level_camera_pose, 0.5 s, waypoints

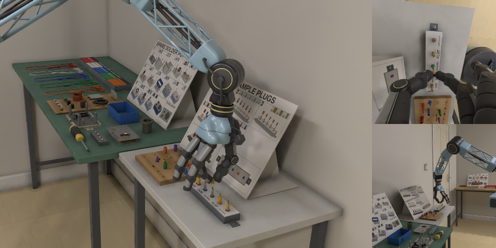R 95 588 1162, -7 100 -4, -89 -8 -45, 4, tips 0 -14 175, 30 94 176, 0 13 178, -30 95 176. Camera 676, 1 36 93, 100 -3 0
R524647541493600496411492455004t500500500i500500500m500500500r500500500

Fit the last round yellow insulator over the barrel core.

R524650540493600495411492455000t500508497m500488495
